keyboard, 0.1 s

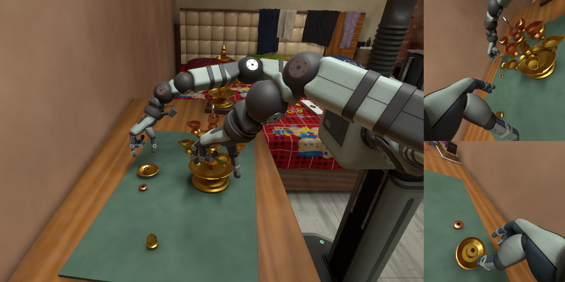R -210 461 727, 12 97 -23, -91 1 -41, 31, tips 13 10 105, 13 71 107, 5 37 72, -8 34 55. L 20 333 472, 0 100 0, 83 0 -55, 81, tips 12 10 103, 20 -89 104, 5 -90 105, -8 -34 55. Base. Camera 547, 1 50 87, 100 -2 0

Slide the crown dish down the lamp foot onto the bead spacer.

R> z47 thumb 0 -3 0 middle 0 19 2
